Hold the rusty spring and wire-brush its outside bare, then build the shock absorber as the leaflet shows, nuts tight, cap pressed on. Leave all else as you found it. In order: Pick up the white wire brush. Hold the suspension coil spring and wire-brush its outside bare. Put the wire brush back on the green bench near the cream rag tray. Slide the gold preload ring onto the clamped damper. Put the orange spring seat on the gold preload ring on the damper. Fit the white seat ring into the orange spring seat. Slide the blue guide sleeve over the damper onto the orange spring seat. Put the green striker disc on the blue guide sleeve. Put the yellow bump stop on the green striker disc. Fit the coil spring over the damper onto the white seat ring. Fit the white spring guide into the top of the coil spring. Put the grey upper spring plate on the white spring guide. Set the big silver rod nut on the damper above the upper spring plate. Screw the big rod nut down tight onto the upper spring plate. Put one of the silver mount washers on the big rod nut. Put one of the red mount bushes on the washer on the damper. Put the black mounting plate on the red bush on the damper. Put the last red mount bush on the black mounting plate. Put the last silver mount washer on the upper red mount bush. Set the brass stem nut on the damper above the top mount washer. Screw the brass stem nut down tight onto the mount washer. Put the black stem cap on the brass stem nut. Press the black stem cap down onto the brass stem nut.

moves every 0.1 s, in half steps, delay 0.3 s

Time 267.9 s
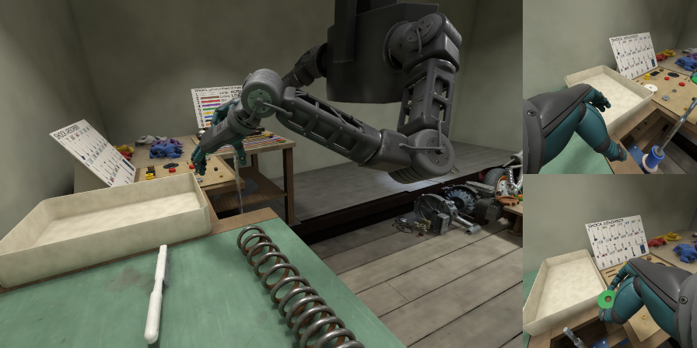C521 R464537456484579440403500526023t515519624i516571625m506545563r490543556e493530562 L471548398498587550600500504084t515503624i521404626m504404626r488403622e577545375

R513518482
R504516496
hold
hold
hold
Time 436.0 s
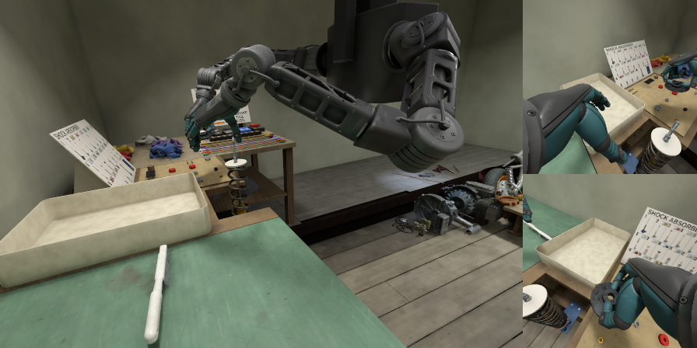C521 R445542469526594480414514452014t518526607i517566608m506545563r490543556e485473575 L467535407498587550600501503091t515506624i521401625m504400625r487401621e572534366

R573470429493508507500e486480455
R571476430493510507500t499515493e485484448
R566492438493512507500e485490445
R556508448491510506500
R534520466494506503500
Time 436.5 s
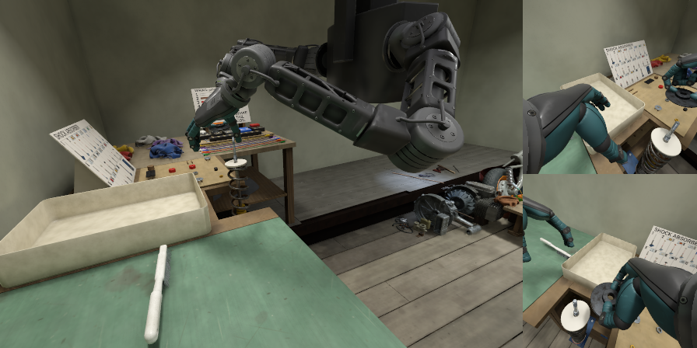C521 R465534450518595473410504457014t518526607i517566608m506545563r490543556e482467563 L467535407498587550600501503091t515506624i521401625m504400625r487401621e572534366

R514526486499504501500
R503518497
hold
R500500500
hold
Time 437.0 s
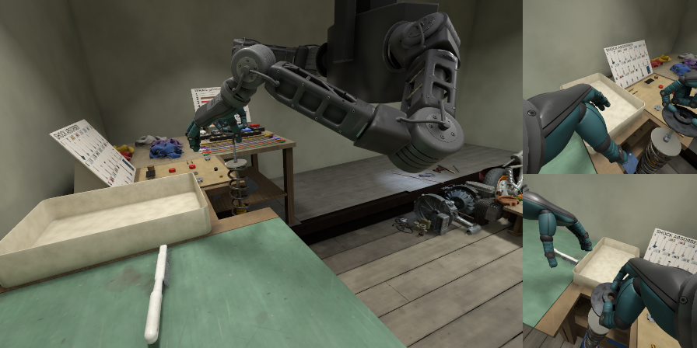C521 R473538442513594468407500462014t518526607i517566608m506545563r490543556e480469555 L467535407498587550600501503091t515506624i521401625m504400625r487401621e572534366

R500500500
R499506499
R497516497
R499528499
R499536499e496516493
R500548500e494522491
R500552500e494528489
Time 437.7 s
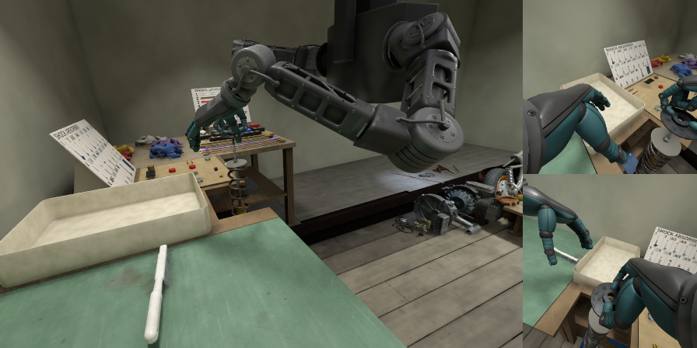C521 R473540441513594468407500462014t518526607i517566608m506545563r490543556e479470554 L467535407498587550600501503091t515506624i521401625m504400625r487401621e572534366

R500544500e496522490
R500528500
hold
R499502501
Rt498516492
